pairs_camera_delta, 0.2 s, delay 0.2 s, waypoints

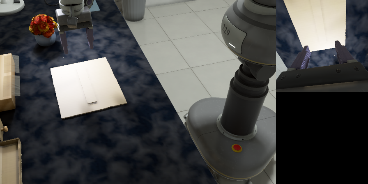R -189 -145 968, -1 75 67, -94 22 -25, 69. Camera 1403, 0 -74 -67

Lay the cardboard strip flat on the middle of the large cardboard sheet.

position x=+0 y=-15 z=-13 rotation rx=-0.1 ry=+0.3 rz=-0.4 grip=+24
